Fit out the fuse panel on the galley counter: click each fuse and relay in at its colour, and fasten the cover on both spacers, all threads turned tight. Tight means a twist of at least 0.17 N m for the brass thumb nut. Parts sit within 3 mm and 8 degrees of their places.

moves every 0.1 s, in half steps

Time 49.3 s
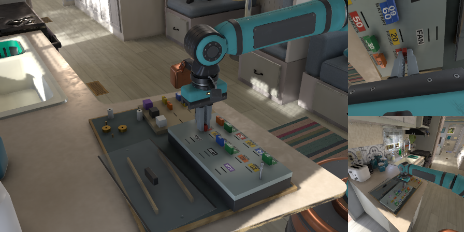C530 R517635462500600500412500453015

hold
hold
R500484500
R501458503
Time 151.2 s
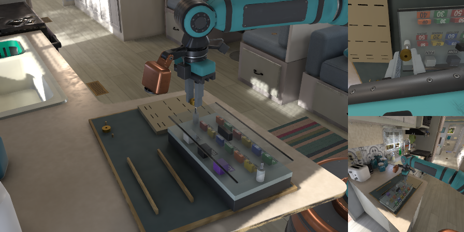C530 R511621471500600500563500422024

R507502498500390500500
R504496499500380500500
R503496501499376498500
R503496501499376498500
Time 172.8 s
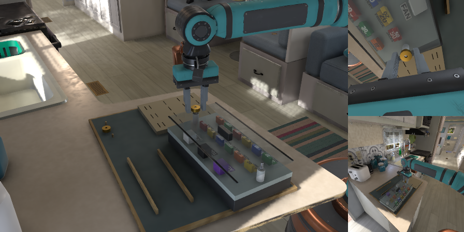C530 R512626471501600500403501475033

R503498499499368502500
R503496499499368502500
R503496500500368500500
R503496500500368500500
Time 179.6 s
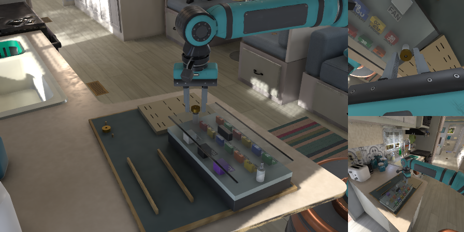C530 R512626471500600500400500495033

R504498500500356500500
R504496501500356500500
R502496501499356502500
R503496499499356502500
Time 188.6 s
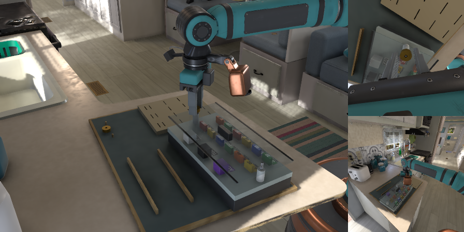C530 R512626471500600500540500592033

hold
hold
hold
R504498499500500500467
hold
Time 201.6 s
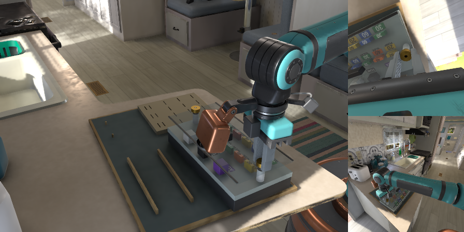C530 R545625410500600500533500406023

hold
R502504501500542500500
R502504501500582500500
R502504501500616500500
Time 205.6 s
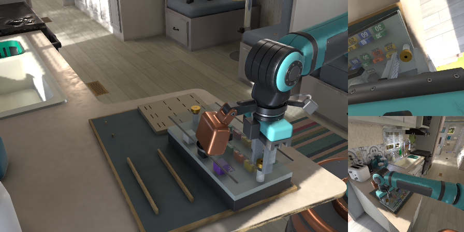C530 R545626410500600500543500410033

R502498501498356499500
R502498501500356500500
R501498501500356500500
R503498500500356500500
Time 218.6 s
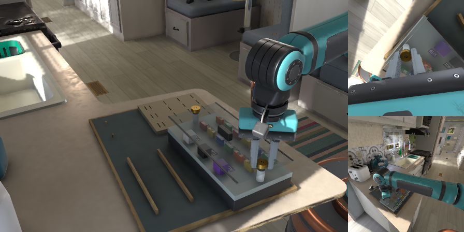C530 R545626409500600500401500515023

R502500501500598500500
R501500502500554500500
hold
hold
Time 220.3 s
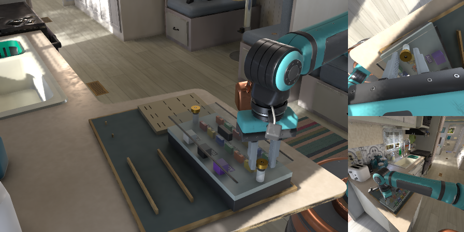C530 R545626409501600500403501476032

R502498500500356502500
R502496501499356502500
R502496501500356500500
R503498500500356500500
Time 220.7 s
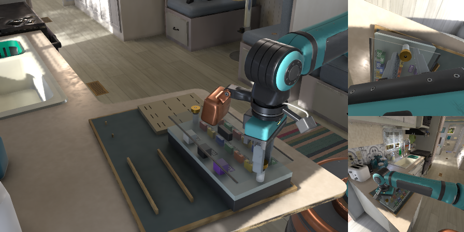C530 R545626409500600500452500412032

R503498501500356500500
R502498501500356500500
R502496502500356500500
R502496502498358500500
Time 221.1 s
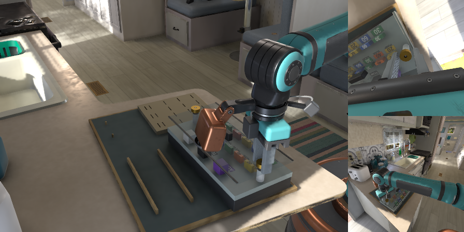C530 R545626409500600501533501406032

R502498501498358499500
R502498501497356501500
R501498501500356500500
R503496500500356500500
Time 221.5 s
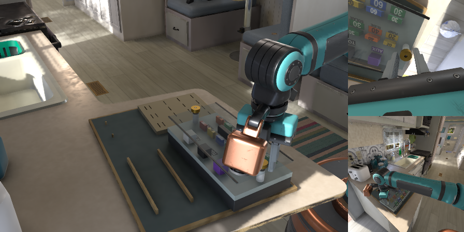C530 R545626409500600500592500461032

R503498501500356500500
R502498502500356500500
R502498502500356500500
R502496500500356500500
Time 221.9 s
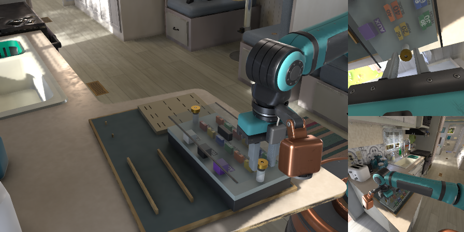C530 R545626409499600500591500542032

R502498501501356498500
R502498501501356498500
R501498502502356499500
R503498501500382500500
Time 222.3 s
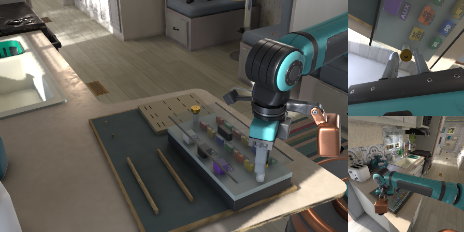C530 R545626409500600500530500596032

R503496501500426500500
hold
hold
R502498500
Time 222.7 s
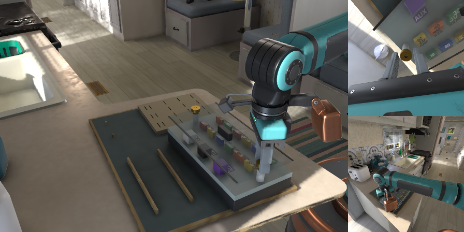C530 R545626410500600500497500600032

hold
R502498500500500500468
hold
hold
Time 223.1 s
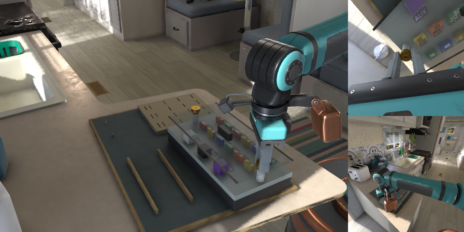C530 R545626410500600500497500600024

hold
R502498500500526500500
R502498500500570500500
R502498500500610500500
R502498500500634500500
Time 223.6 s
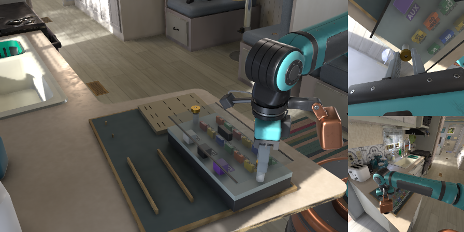C530 R545626409500600500528500596024

R502498499500642500500
R502498499500644500500
R501498502500644500500
R502498501500644500500
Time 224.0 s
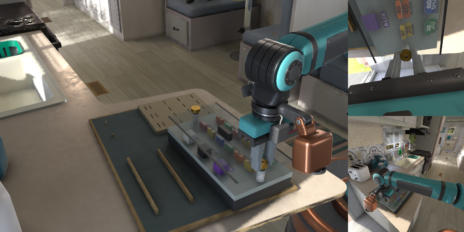C530 R545626409500600500584500554024

R502498501499644502500
R502498501499644502500
R502498500500644502500
R502498500500644502500
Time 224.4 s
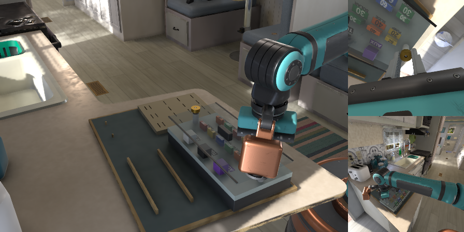C530 R545626409500600500593500464024

R502498499501644502500
R503498501501644502500
R501498501501644501500
R502498501502644501500
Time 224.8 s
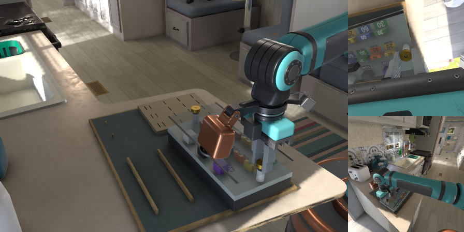C530 R545626409500600500545500411024

R502498501502642501500
R502498500502642500500
R502498500502644500500
R502498499500644500500
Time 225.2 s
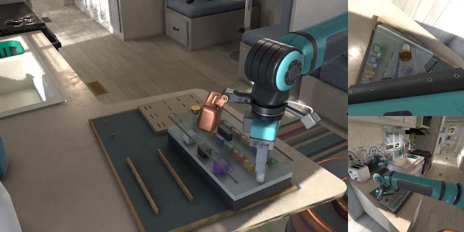C530 R545626409500600500455500411024

R502498499500644500500
R503498500500644500500
R503498500500644500500
R502498501500644500500
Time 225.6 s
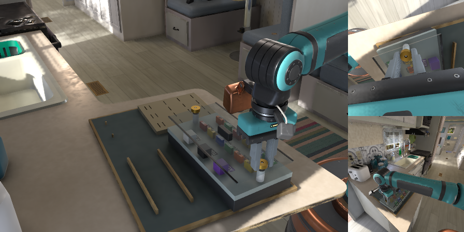C530 R545626410500600500404500473024

R502498501500644500500
R502498500500644500500
R502498500500620500500
R502498499500574500500
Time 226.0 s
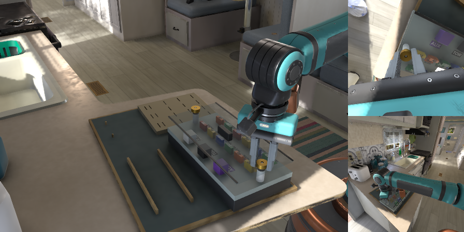C530 R545626410500600500414500552024

hold
hold
R503498500500502500500
hold
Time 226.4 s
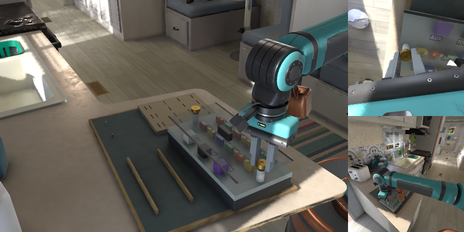C530 R545626410500600500423500563024

hold
R503498500500500500510
R503498500500500500509
hold
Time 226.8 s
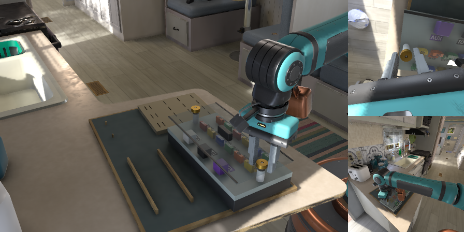C530 R545626409500600500423500564033

R501496502
R501496502500492500500
R501496502500456500500
R501498502500416500500
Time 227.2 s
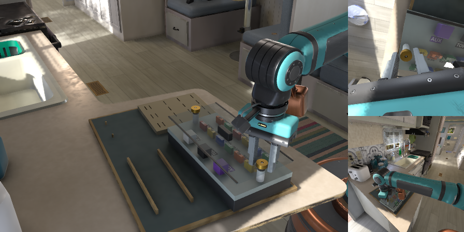C530 R545626409500600500416500554033

R503498500500386500500
R503498501500374500500
R503496501500370500500
R502496500500370500500
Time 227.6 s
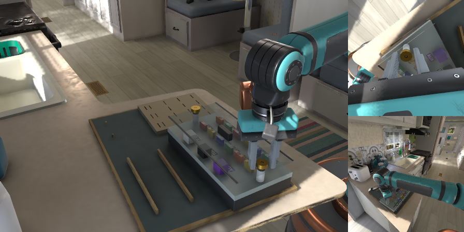C530 R545626409500600500401500485033

R502496500500368500500
R502498500500370500500
R502498501499368502500
R502498501499370502500
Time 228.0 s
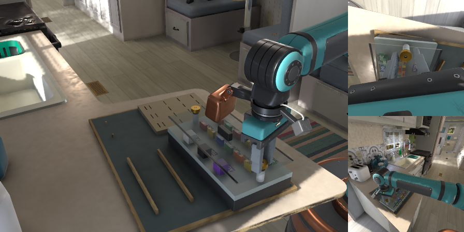C530 R545626409500600500439500421033

R501496501499370501500
R503498501500370500500
R503498501500370500500
R502498502500368500500
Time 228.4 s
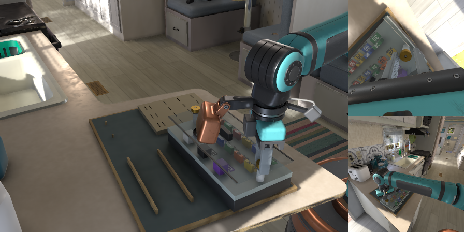C530 R545626409500600500501500400033

R502496502500368500500
R502496502500368500500
R502498501498370499500
R502498501498370499500
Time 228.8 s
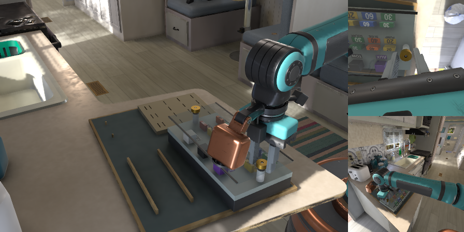C530 R545626409500600500576500435033

R501498501499370499500
R503496500500370500500
R503498501500370500500
R502498501500376500500
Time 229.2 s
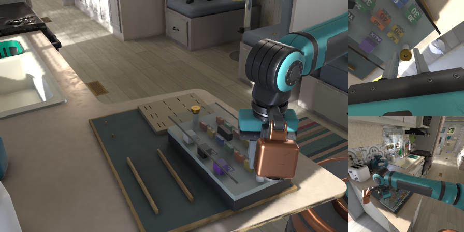C530 R545626409500600500600500505033

R502498502500412500500
R502498500500452500500
hold
hold
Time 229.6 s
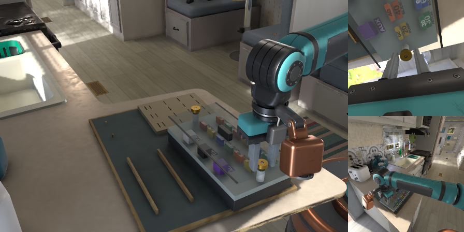C530 R545626409500600500594500534033

hold
R502496501498500499467
hold
hold
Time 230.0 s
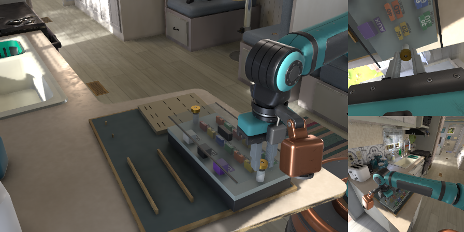C530 R545626409500600500594500534023

hold
R501496503500508500500
R501496503500546500500
R501496503500592500500
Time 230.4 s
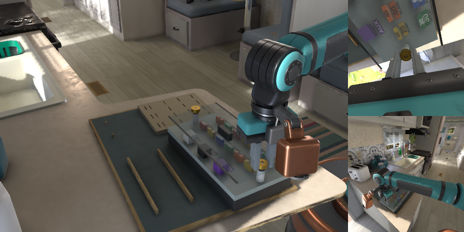C530 R545626409500600500598500522023

R502496501500626500500
R502496502500640500500
R502496502500642500500
R502496501500644500500
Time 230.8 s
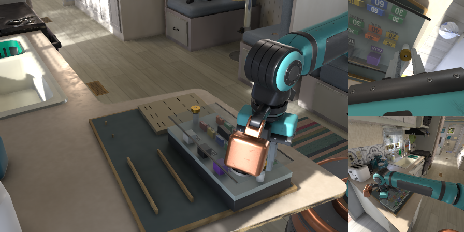C530 R545626409500600499584500446023

R503498501500644500500
R503498500500644500500
R504498501500644500500
R504498502500644500500
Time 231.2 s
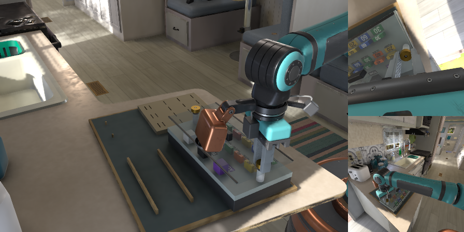C530 R545626409500600500516500401023

R504498501500644500500
R504498500500644498500
R504498499500644498500
R503498501500644500500
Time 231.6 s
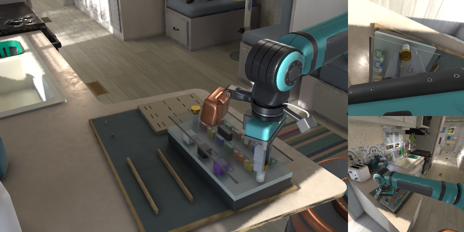C530 R545626410500600500437500422023

R503498501500644500500
R503498500500644500500
R503498499500644500500
R503498499500642500500
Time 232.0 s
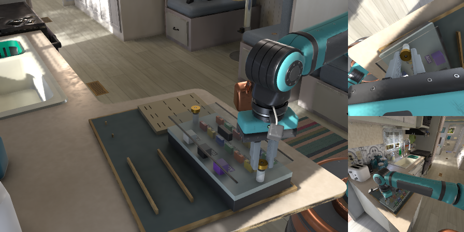C530 R545626410500600500400500494023

R502498498500642500500
R502498498500636500500
R502498500498598500500
R502498499498554501500
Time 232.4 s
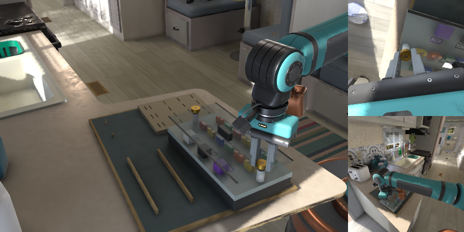C530 R545626410500600501418500557023

hold
hold
hold
hold
R502496499500498500510
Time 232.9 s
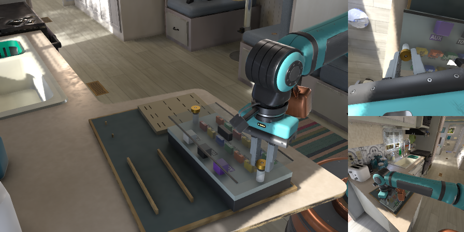C530 R545626410500600500423500564023

hold
hold
hold
R503496503498476501500
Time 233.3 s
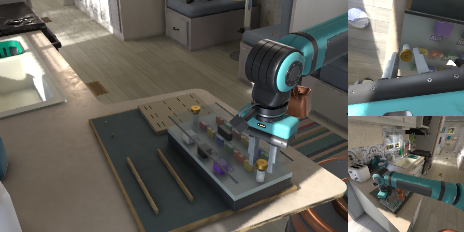C530 R545626409500600500422500563033

R503496503500432500500
R501498502500390500500
R503498501500364500500
R502498499500358500500
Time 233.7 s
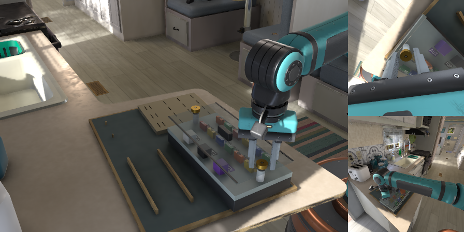C530 R545626409500600500400500507033

R502496502500356500500
R502496500500356500500
R502498500500356500500
R502498501500356500500
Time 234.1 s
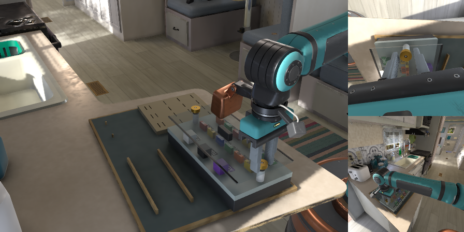C530 R545626409500600500428501431033

R502498501499356502500
R501498502498356501500
R503498501498356501500
R502498501500356500500
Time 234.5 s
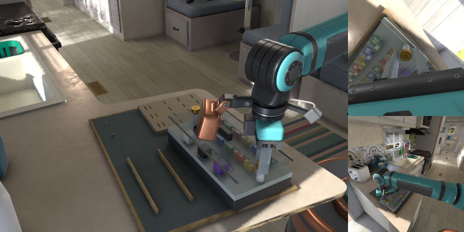C530 R545626409500600500503500400033

R502498502500356500500
R502496502500356500500
R502496501500356500500
R502496501500356500500
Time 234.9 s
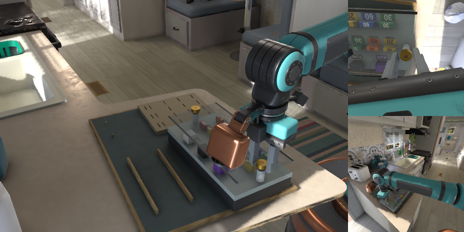C530 R545626409500600500576500435033

R503498500500356500500
R503498501499356498500
R503498501499356498500
R502498502500382498500
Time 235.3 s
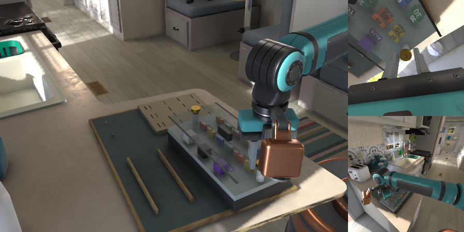C530 R545626409500600500599500512033

R502498502500426500500
hold
hold
hold
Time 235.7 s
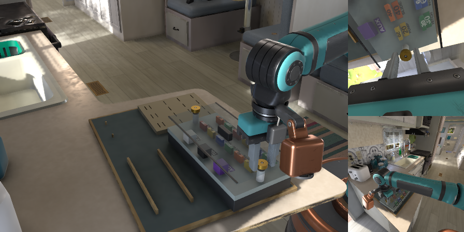C530 R545626409500600500594500534033

hold
R502498501500500500467
hold
hold
hold
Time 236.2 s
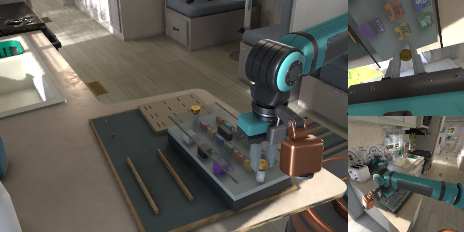C530 R545626409500600500594500534024

R502496501500526500500
R502496501500570500500
R502498501500612500500
R502498500500634500500
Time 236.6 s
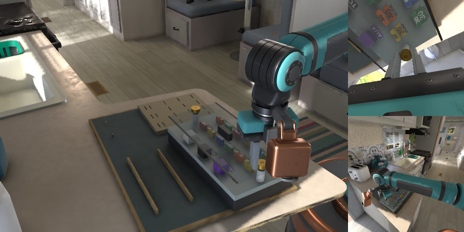C530 R545626409500600500599500513024

R502498500500640500500
R502498502500642500500
R503498501500644500500
R503498501500644500500
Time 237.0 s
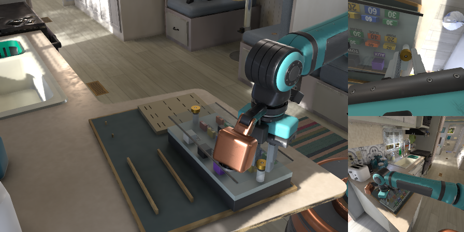C530 R545626409500600500578500437024

R503498500500644500500
R502498501500644500500
R502498501500644500500
R502498500500644502500
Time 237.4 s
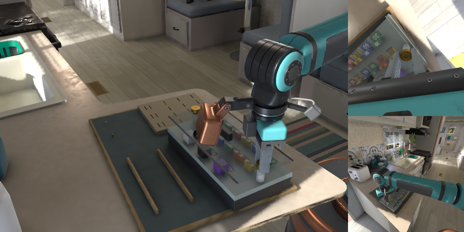C530 R545626409500600500506500400024

R502498500500644502500
R502498501500644500500
R503498501500644500500
R503498500500644500500
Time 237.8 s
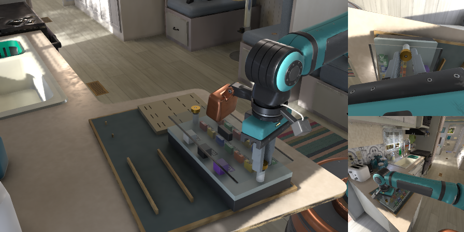C530 R545626410500600500423500436024

R503498500500644500500
R503498499500644500500
R502498501500644500500
R502498500500644500500
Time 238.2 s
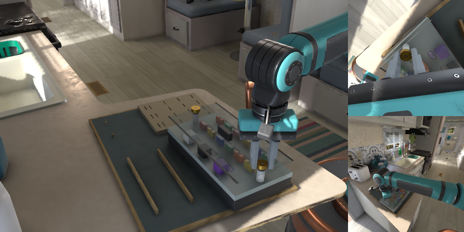C530 R545626410500600500401500515024

R502498500500618500500
R502498499500574500500
hold
R503498500500510500500
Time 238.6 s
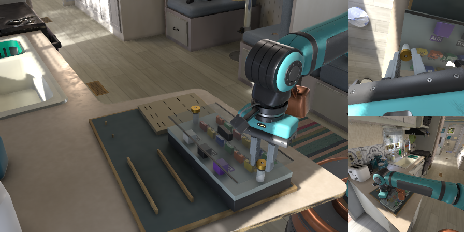C530 R545626410500600500422500562024

hold
hold
R503498500500500500510
R503498500500500500508
